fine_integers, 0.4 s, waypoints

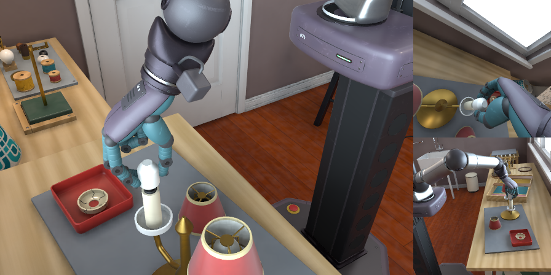R 589 154 224, -17 6 -98, 93 -32 -18, 23, tips 14 28 124, 24 67 125, 6 66 125, -10 40 61, -21 39 55. Base. Camera 732 566 608, -40 -69 -60, -87 50 0
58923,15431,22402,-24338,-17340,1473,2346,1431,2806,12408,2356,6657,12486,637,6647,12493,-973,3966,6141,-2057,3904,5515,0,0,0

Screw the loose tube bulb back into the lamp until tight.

58950,15484,22452,-29409,-3993,267,927,1731,4806,11808,2252,5892,12310,631,5756,12204,-965,4054,5687,-2097,4015,5207,-99,-15,0
